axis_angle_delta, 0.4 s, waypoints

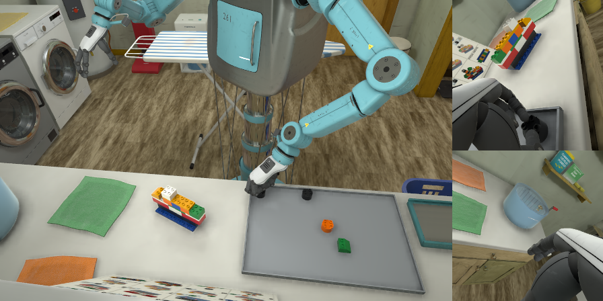R 476 -308 282, 0 0 -100, 100 0 0, 96, tips 15 -12 123, 21 106 124, 4 106 125. L 333 315 21, 0 0 -100, -97 23 0, 8, tips 18 -30 106, 18 -62 108, 6 -43 71. Base. Camera 823 729 794, -48 -56 -68, -73 68 -5

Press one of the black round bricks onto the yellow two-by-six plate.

right position: 0.0 0.0 0.0
left position: 2.0 -0.9 4.3; rotation: -0.01 -0.02 1.00 2.4; gripper: 0.0; thumb: 0.0 -0.5 -0.2; index: 0.1 0.8 -0.4; middle: 0.0 0.0 -0.5
base: 0.0 0.0 0.0
